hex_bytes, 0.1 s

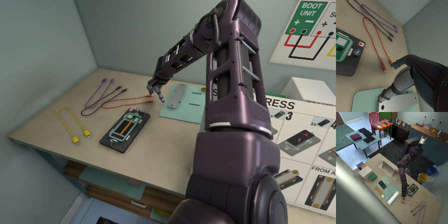R -53 441 564, 15 99 4, -62 6 78, 77, tips 12 -7 104, 20 82 106, 5 85 106, -8 34 56, -18 33 50. Base. Head -53 44. Camera 1364, 0 70 72, 100 0 0

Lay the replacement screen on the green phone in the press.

6DE7A982E81D8108FD08A800800800800800800800800800800800800800800800800800800800800
